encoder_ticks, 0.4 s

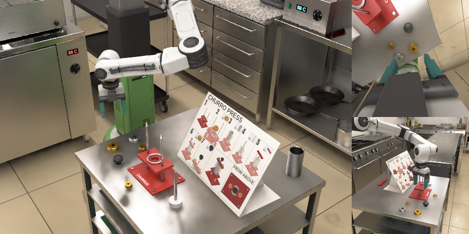R joints 16 77 107 112 -72 -80 -111, 429 -357 1019, 0 0 -100, -35 -94 0, 72. Torso joints 606. Base. Camera 1837 -976 1949, -71 46 -53, 55 83 -1
2234,2922,3260,3318,1234,1137,782,72,606,0,0,2048

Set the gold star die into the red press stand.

2292,2828,3353,3229,1341,1213,833,72,606,0,0,2048
